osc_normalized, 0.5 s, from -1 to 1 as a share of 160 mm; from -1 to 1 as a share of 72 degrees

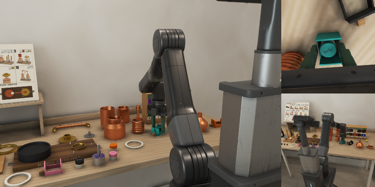R 563 -143 34, 0 0 -100, -87 -50 0, 45. Base. Camera -522 434 506, 89 -39 -23, -40 -92 0

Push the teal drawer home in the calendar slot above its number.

[-0.015, 0.000, 0.017, 0.000, 0.000, 0.000, 0.50, 0.000, 0.000, 0.000]
